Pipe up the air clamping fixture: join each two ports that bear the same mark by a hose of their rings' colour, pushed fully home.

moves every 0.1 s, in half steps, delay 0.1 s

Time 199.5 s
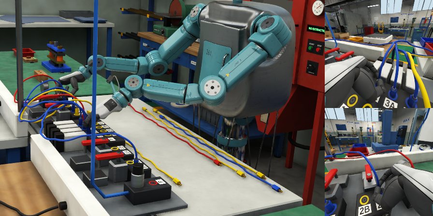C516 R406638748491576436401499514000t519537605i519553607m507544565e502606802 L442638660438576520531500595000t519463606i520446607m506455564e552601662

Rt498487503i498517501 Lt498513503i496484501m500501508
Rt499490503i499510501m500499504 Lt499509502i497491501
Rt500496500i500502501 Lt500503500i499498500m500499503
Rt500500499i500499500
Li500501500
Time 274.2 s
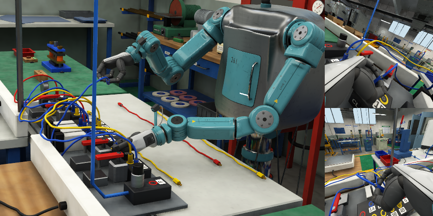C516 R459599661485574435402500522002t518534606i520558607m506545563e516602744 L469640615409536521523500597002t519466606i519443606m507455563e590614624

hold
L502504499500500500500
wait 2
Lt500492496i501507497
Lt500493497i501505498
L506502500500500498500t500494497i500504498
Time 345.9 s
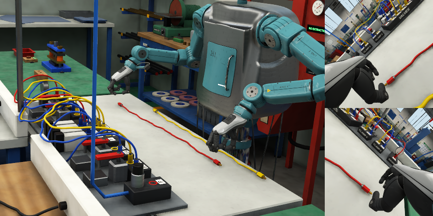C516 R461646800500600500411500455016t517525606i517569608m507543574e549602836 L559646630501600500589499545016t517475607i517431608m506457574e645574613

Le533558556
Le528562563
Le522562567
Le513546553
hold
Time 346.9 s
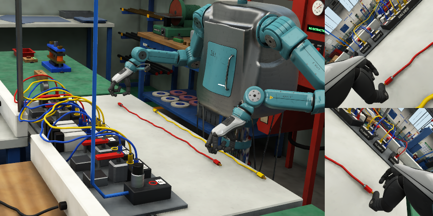C516 R462648799501600500411501455016t517525606i517568608m507543574e549602835 L559647631501600501589499545015t517474607i517432608m506457574e653593632

R506542485t500504499i501496499m500500498 L491542510503500497500t500497499i500503499m500500499
R504534493500498498500t500500501i500501501m500500501 L499534506t500501500i500500501m500500501
R502528499m500500501 L499528504
R500518500 L500516500
R498508500 L500508500i500499500
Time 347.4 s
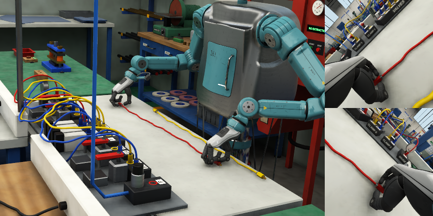C516 R464658795505600502412505453013t517527606i518566607m506543574e549605832 L556658633504600502589495545013t517473606i518434607m506457574e649600636

R500506500i499502501
hold
Ri499503502 L502506500i499498502
Li499497502
Ri499504503
Rt500505500i500497502 Lt500496501i500503502
hold
Ri500496501 Lt500496500i500504501
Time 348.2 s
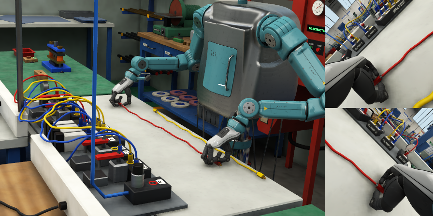C516 R464659795504600502412504453012t517528607i518565607m506543574e549605832 L556659633503600502590496544013t517473606i518434607m506457574e649600636

Rt500503500i500496501 Lt500497500i500504501
Ri500496501 Lt500497500i500504501
Rt500502500i500496501 Li500504501
Ri500500501 Lt500497500i500504501
Rt500500499i500499500m500500499 Lt501500500i500504501
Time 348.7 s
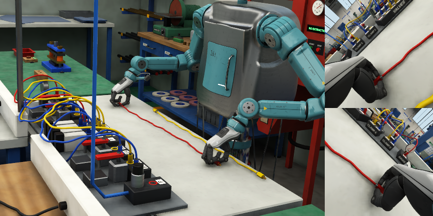C516 R463658795504600502412504453004t517533607i518561607m506543574e549605832 L556658633503600502589496544005t517468607i518439607m506457574e649600636

Rt501501498i501498499m500500497 Lt501500499i500501500
Lt501498498i501502499m500500497
Rt500503498i500497499m500500497
Rt500502499i500497500m500500497 Lt500496498i500503499m500500497
Rm500500497 Lt500497499i500503500m500500497
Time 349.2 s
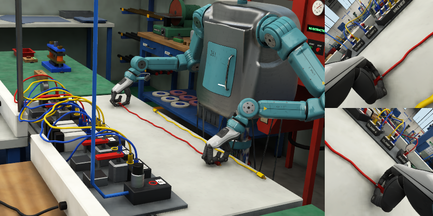C516 R464659795504600502412505453003t518533606i519560606m506543571e549605832 L556659633503600502589496545004t518467606i519441606m506457572e649600636

Rm500500497 Lm500500497
Rt500502499m500500497 Lm500500497
Rt500503499i500496500m500500497 Lt500496498m500500497
Rt500507497i501493498m500501498 Lt501493497i501506498m500500497
Rt501510496i502491496m500501498 Lt501490495i502509496
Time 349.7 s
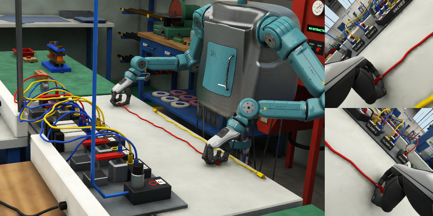C516 R464659795504600502412505453003t518534606i518559607m506544566e549605832 L556659633503600502589496544003t518467606i519441606m506457567e649600636

Rm500501498 Lm500499498
Ri501491496m500501498 Li501509497m500499498
R504498501 L501498502
R502488500t501510495m500500499 L502488500m500499498
R500480500 L502480500t501490495
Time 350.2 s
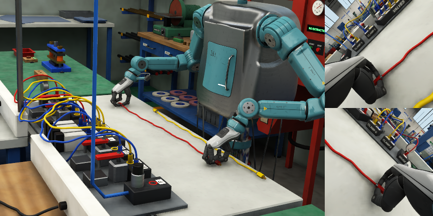C516 R464659795505600502412505453002t518534606i519558606m506545563e549605832 L556659633504600503589496544002t518466606i519443606m506456564e649600636

R500476500 L500476500
R502484500 L500484500
hold
hold
hold
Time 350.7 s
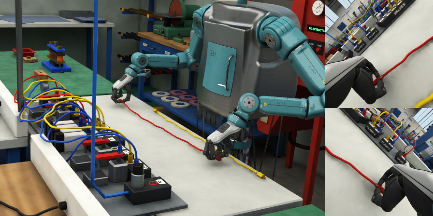C516 R464655795505600502412505453002t518534606i519558607m506545563e549604833 L557655633504600503589495545002t518466606i519443607m506455563e649598635

R500482500497500505500 L500482500497500505500
R500464500496500509500 L499464498496500509500
R501456496496500507500 L497456495496500507500
R498456491 L494456490
R492454483498500500500 L490454481502500500500
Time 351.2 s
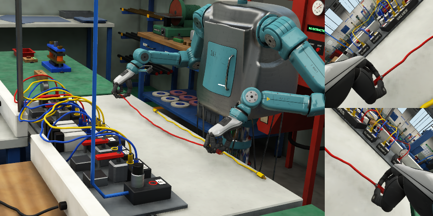C516 R464649795500600500412500453002t518534606i519558607m506545563e551603835 L556649633500600500590500545002t518466606i519443607m506455563e651597634

R489450477 L484450473
R487446470498500500500 L480446466502500500500
R485444463497502497500 L475442459503500503500
R482438456497502497500 L473438452
R481434452496500499500 L468434447504500501500
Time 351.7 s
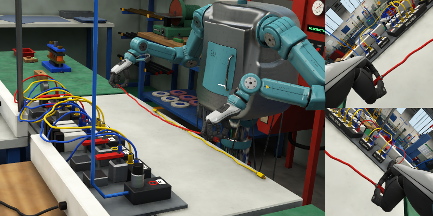C516 R461634787501600498411500453002t518534606i519558607m506545563e543601835 L551633624498600502590501545002t518466606i519443607m506455563e647591625

R478430447494500499500 L465430442504500501500
R475426442495500497500 L461426434505498503500
R471424437495502497500 L458426430505498503500
R467428434493502496500e412484463 L453426426505496503500
R462434431493504496500 L449432425507492504500
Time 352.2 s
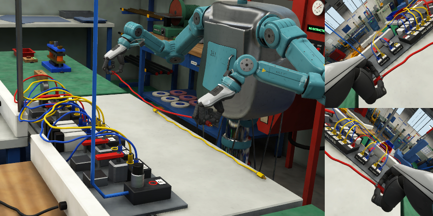C516 R454615772503600494411500454002t518534606i519558607m506545563e524597832 L541615608497600507589500545002t518466606i519443607m506455563e637581613

R456438427491506496500 L443438424507488506500
R449444425490508498500 L437446422509484506500
R441452421488510497500 L433454423509482506500
R436462420488514497500 L429462422508478508500
R431470421486516497500 L427468422508474510500
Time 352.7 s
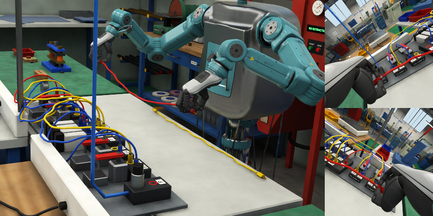C516 R442600752507599486408500461002t518534606i519558607m506545563e503593816 L525601589491599514583499556002t518466606i519443607m506455563e619579606

R427478420486516497500 L424478423510470511500
R425486419484518496500 L422484425510468511500
R426490417484520498500 L421490429509466513500
R431492414484520498500 L423492431507466514500
R438492410482520498500 L426492434507466514500
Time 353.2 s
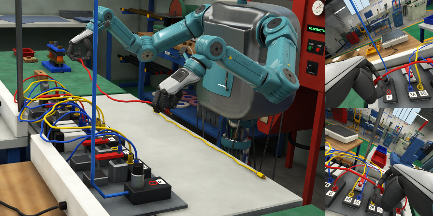C516 R423596730508596473403501476002t518534606i519558607m506545563e490588793 L504596570478596520564499576002t518466606i519443607m506455563e594579606

R443496407482520499500 L431494439508464517500
R450498405480520499500 L438496449508464518500
R458498403479520501500 L449498458506464518500
R469498401479520501500 L457498465505464520500
R478502400479520501500 L464500470505466522500
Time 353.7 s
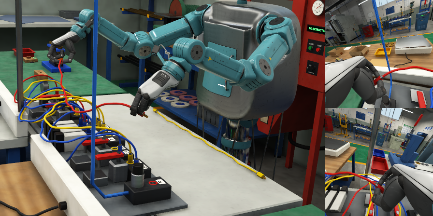C516 R410594705504590457400501493002t518534606i519558607m506545563e486581771 L487594556460590518538499592002t517466606i519443607m506455563e575572610

R489502396479520501500 L467506475505468522500
R504502394479518503500 L470510478504468524500
R521502394481518503500 L477516484504470524500
R536504398483516502500 L486522488502474525500
R550502399487512501500e527498449 L496526491500478525500
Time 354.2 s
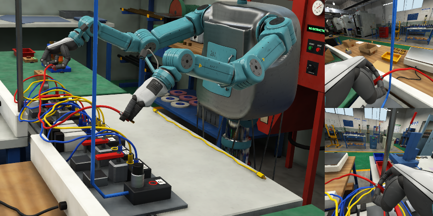C516 R410594677495581442400500509002t518534606i519558607m506545563e489575752 L479596550439579507511499599002t517466606i519443607m506455563e569573614

R559502404489510501500e520494462 L501528494500482523500
R568500410491510502500e516492469 L507532498501484521500
R573500415494508500500e516488471 L512536501499486520500
R578500421496506501500e514484468 L517540504498490522500
R581502424496506501500e517480467 L523540506498490522500
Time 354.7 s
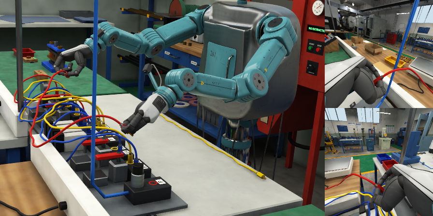C516 R426594653489576437402500518002t518534606i519558607m506545563e495573741 L480604549424565497496500600002t517466606i519443607m506455563e573584617

R584500428496504501500e517478467 L532542512499490520500
R586502437496504499500e518480469 L537548518499492520500
R584508461496504499500e507494487 L540562522498494522500
R582512486e494506509 L541572527497496522500
R578516511e478510530 L536572530497498520500
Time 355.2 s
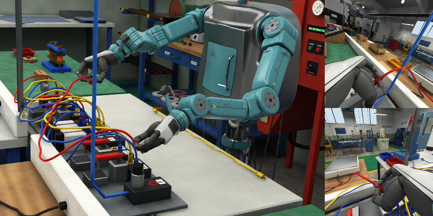C516 R448595638485574435402500522002t518534606i519558607m506545563e498569734 L488617553413549491489499599002t517466606i519443607m506455563e585599623

R573514529e470504538 L530566528498498516500
R563512535e472502536 L525558523499500514500
R552512530e483506527 L522548518499500512500
R536508519 L517536513
R524504512 L510522509499500504500
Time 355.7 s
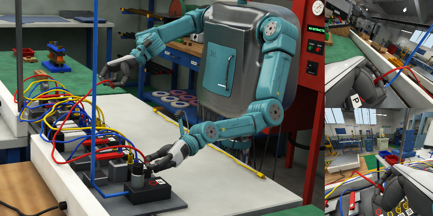C516 R465599644485574434402500522002t518534606i519558607m506545563e493571742 L496632559408537489488500599002t517466606i519443607m506455563e593611633

R513502507 L505512505
L501504502500500502500
hold
R500500500
hold
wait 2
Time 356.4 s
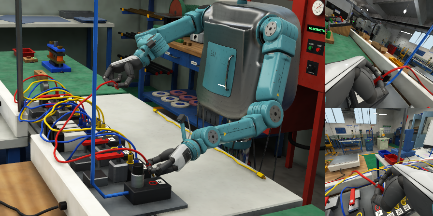C516 R468599645486574435402500522002t518534606i519558607m506545563e493573743 L497634560407535489488500599002t517466606i519443607m506455563e594612635

L500508502
L500514502
L500518502
L498516501
L500516502
L500516500
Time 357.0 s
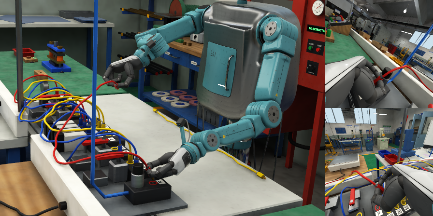C516 R468599645486574435402500522002t518534606i519558607m506545563e493573743 L496637560407535489488500599002t517466606i519443607m506455563e592613636

L502514500
L504512499
L504510501
hold
L502506500
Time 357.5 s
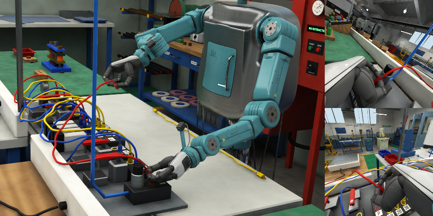C516 R468599645486574435402500522002t518534606i519558607m506545563e493573743 L497640560407535489488500599002t518466606i519443607m506455563e591613637

hold
hold
Lt500492496i501506497
Lt501494497i501505498
L508504500500498498500i501504498
L512502501501498496500t500495498
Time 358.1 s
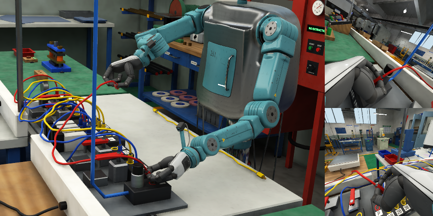C516 R468599645486574435402500522002t518534606i519558607m506545563e493573743 L497640560407535489488500599003t518466607i519443607m506455563e591613637

L514502501501500494500t500496498i501503499
L514502501i500503499
L515504500501500496500
L515504500501500496500
L510504501
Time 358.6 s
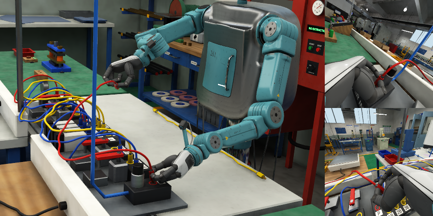C516 R468599645486574435402500522002t518534606i519558607m506545563e493573743 L500639560408538489488500599003t518466607i518442607m506455563e594613637

Lt499497498i500502499
Lm500500501
hold
hold
hold
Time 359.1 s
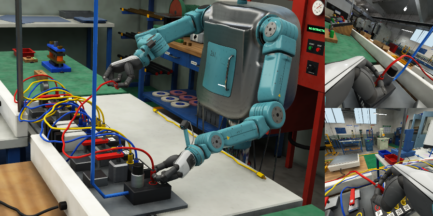C516 R468599645486574435402500522002t518534606i519558607m506545563e493573743 L500639560408539489488500599003t518466606i518442607m506455563e596613636

L502506500t500496498i501504498m500501501
Lt500490495i502509495m500501502
L503510503t501484491i503514491m500500501
Rt502510494i502492497 L503512503t501483490i503515491
L503516503t501482490i503516491m500499498
L503520503
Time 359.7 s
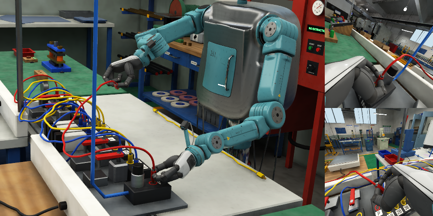C516 R468599645486574435402500522002t518534606i519558607m506545563e493573743 L500640560408538489488500599002t519466606i519442607m506455565e596613637

L503520503
L501516502
hold
L503514503
hold
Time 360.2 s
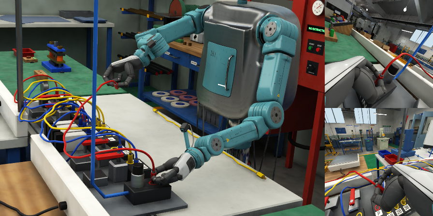C516 R468599645486574435402500522002t519535606i520558607m506545563e493573743 L500641560408538489488500599001t519465606i518442608m506455563e595614637

hold
hold
L501506502t500491495i502510494
L500500500501500496500t500499500i500501500
L498494500501500486500t500501500i500499500e511490480
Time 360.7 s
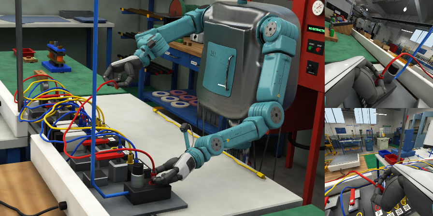C516 R468599645486574435402500522002t519535606i520558607m506545563e493573743 L500641560408538489488500599001t519465606i518442608m506455563e595614637

L498490500504500474500t500502500i500498500
L498486500503500470500t500502500i500498500
L498482500504500468500t501503500i500498499
L500484500504500468500t501504501i500497500
L500486500504500468500t500502500m500501502
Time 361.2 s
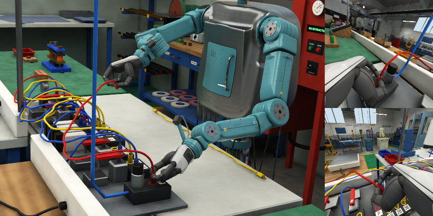C516 R468599645486574435402500522002t519535606i520558607m506545563e493573743 L500639560418557490488500599006t519468606i518439608m506455563e597610630

L500486500504500468500t499501500m500501505
L498486500504500468500t498500499m500502507
L498492500503500480500i499499500m500501507
Lt499500500m500500506
hold
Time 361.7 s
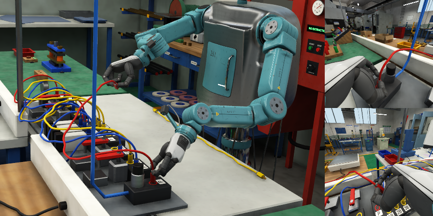C516 R468599645485574435402500522002t519535606i520558607m506545563e493573743 L501637560436576492488500599008t518470606i518436608m506457570e592604625

L500500500500500500500
Lm500500501
hold
Lm500500501
L500498500t500495500i501505500
L498496500
Li501505500
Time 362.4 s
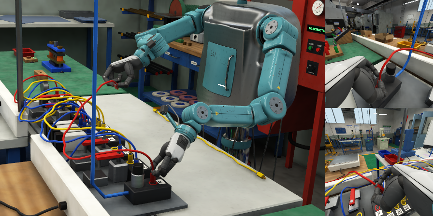C516 R468599645486574435402500522002t519535606i520558607m506545563e493573743 L501637560436577492488500599006t518468607i518438608m506457574e592604625

L499498498i501505500
Li500505500
Lt500499500i500505500
Lt500498500i500505500
Lt500497500i501505499
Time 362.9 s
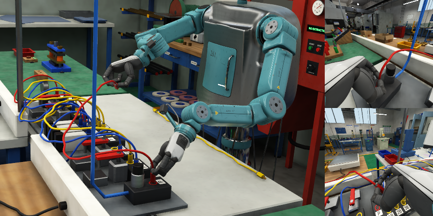C516 R468599645486574435402500522002t519535606i520558607m506545563e493573743 L501636560436577492488500599000t518465607i519445609m506457574e592604625

Lt500496499i500501499
Rt501509495i500491495 L501502502t500496497i501506496
L503504503t501485491i503515490m500500497
L504506501t503477484i505523482
L504512501t503474481i506525479m500500497
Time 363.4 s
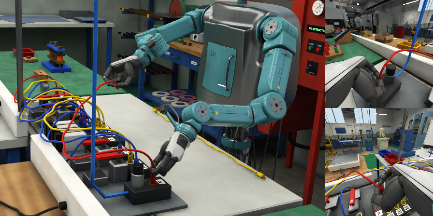C516 R468599645486574435402500522002t519534606i518558607m506545563e493573743 L501636560436576492488500599000t518464607i519445609m506456573e592604625

L502520500t504474481m500500497
L502526500m500500497
L504532501m500500497
L504538501m500500497
L504536501t503476484i505524482m500500497
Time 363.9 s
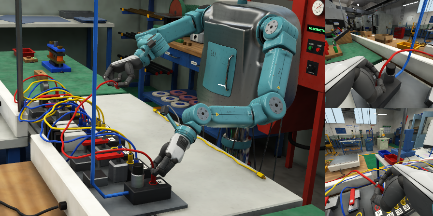C516 R468599646485574434402500522002t519534606i518558607m506545563e493573743 L500637560435575492488501599000t519462605i519447607m506456568e592604625

L506536501t503477485i505523483m500500497
L506532500t502479488i504521486m500500497
Lt502481490i504519488m500499498
Lt501484492i503517490
Lt501486493i503515492m500499501
Lt500488495i502513494m500500502
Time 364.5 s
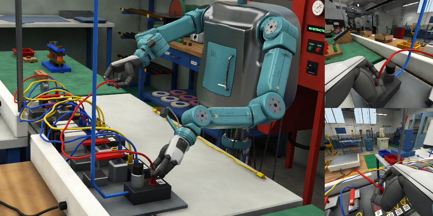C516 R468599646485574434402500522002t519534606i518558607m506545563e493573743 L500639560435575491488501599000t519463604i519447607m506455564e592605626

hold
Lt501486494i503514493m500501502
L508532500
L509534498t501485493i503515492
L509536498
L509538498i503515491
L508538500t501483492
L510540501i503516491m500499500
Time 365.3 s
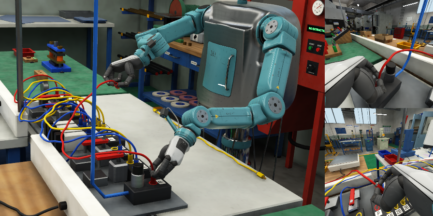C516 R468599646485574434402500522002t519534606i518558607m506545563e493573743 L500639560435575491488501599000t519464604i519447606m506456567e591605626

Lm500499499
Lt501482491i503517490
hold
Lt501481491
Li503518489
L508532500t501480490m500500499
L506522500i504519488
L504510501t502479489
L500502500i504520487
L500498500t502478488
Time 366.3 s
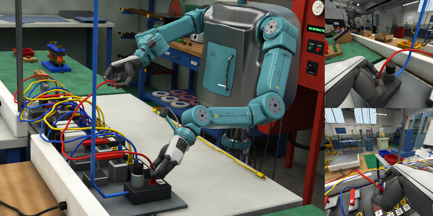C516 R468599645486574435402500522002t519534606i518558607m506545563e493573743 L500639560436576492488500599000t519464605i519447607m506455565e591605626

Lt502478487i505520485m500500499
Lt502477486i505521484
hold
Lt502477485i505522483
Lt503476484
Li506523482m500500499
Li505522482
Lt501483490i503515489m500500502
Lt500498498i500498497m500501507
Lt499509502i498486500m500500506
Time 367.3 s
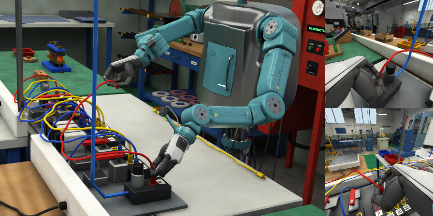C516 R468599645485574435402500522002t519534606i518558607m506545563e493573743 L500638560436576492488500599000t519463605i519447608m506456563e591604626

Lt499511501i498484500m500500505
Lt498514503i498486501
Lt499506500i499495500m500501505
hold
Lt500499499
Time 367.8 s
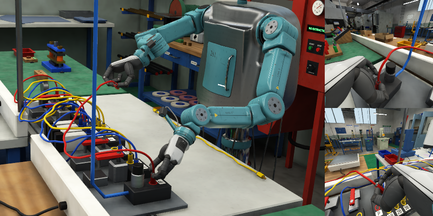C516 R468599645486574435402500522002t519534606i518558607m506545563e493573743 L500638560436577492488500599018t517476607i517430607m506456572e591604626

hold
L502498500
L512490501
L522480502
Rt500509495 L532470502e539496485
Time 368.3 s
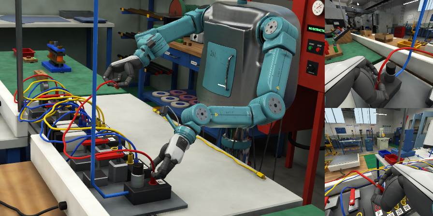C516 R468599645486574435402500522002t519534606i518558607m506545563e493573743 L501637560436576492488500599016t517475606i517431607m506457574e592605626

L536462503
L543452503
R500500500500502500500 L545440501
R500502500 L549428500
R500502500500502502500 L553424503500504498500
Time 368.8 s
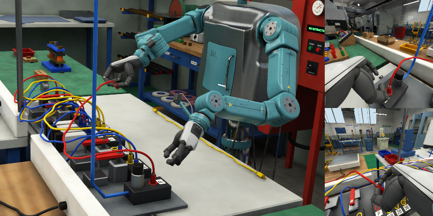C516 R468599645485574435403500522002t518534606i519558607m506545563e493573743 L511626561436576492488500599016t517475606i517431607m506457574e603603622

R500504500500504502500 L563436514501514494500
R500504500 L568452523501524490500
R500504500498504500500 L567472529501532486500e588454477
R498504500498504500500 L560488532500536485500
R498504500500504500500 L556498533500536485500
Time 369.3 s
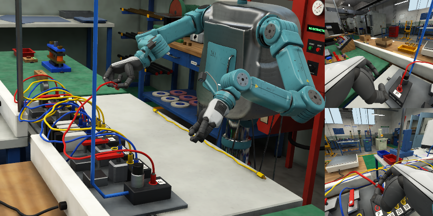C516 R467600645483574435403500524002t518534606i519558607m506545563e493573742 L526612564439580499499501600016t517475606i517431607m506457574e622595616

R498504500500504500500 L552504532500536485500
R498504500500504500500 L550506531498536485500
R498504500498504500500 L550508529496536484500
R499504498498504501500e501494496 L548508529495536486500
R498504500500504502500e499488496 L548510531495536486500
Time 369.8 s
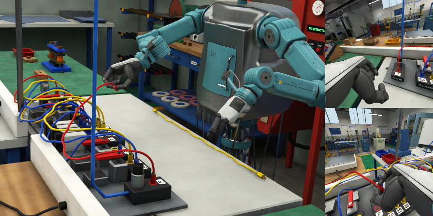C516 R467601645481573435404500528002t518534606i519558607m506545563e494574741 L542613574455588516535500594016t517475606i517431607m506457574e639585616

R500504500500504500500e499488496 L548510531493536486500
R500504500500504500500e499490496 L547512528493536486500
R499504498498506500500e500490494 L545514528491536487500
R499504498498506500500e500490494 L541516527491536487500
R498504500500506500500e501490494 L537516526490534489500
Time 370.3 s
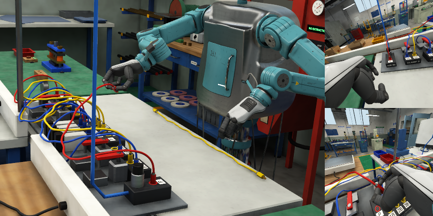C516 R466602645478573435405500532002t518534606i519558607m506545563e494571740 L555616582472593522563500578016t517475606i517431607m506457574e649582620

R498504500500504502500e501490494 L531514522492530492500
R498506500500504502500 L523512516493522494500
L514508510497514495500
L507506504499508498500
L504502501
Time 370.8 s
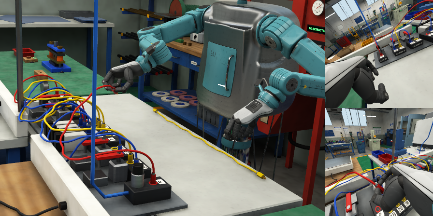C516 R466603645475572435407499536002t518534606i519558607m506545563e495569739 L563619587484596521579500561016t517475606i517431607m506457574e654582624

hold
hold
hold
R497500503 L498500501
R496500507498502500500 L495500505 B500501502
R492500515 L488500507500502500500 B500503505
